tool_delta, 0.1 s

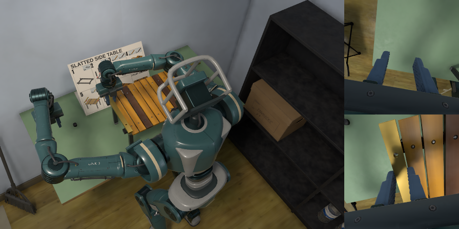R -209 1161 909, 0 100 0, 85 0 52, 21. L -436 1142 733, 0 100 -1, 84 1 55, 42. Base. Camera 1416, 6 81 59, 100 -7 0

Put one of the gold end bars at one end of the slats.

R500499505500500501479 L500500500 B500500500
